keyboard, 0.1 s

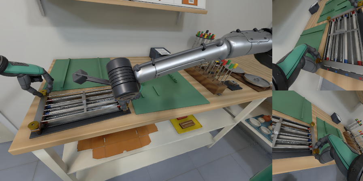R -11 313 296, 1 100 5, 14 -5 99, 14, tips 10 33 123, 25 60 124, 6 64 125, -10 43 56, -22 42 51. L -324 313 334, 2 100 3, -52 4 -85, 13, tips 19 -33 123, 23 -60 124, 6 -63 124, -10 -43 56, -22 -42 51. Base. Head -22 25. Camera 1185, 6 63 77, 99 -10 0

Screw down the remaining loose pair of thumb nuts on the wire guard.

R> e4 x14 thumb 2 0 0 L> e4 x13
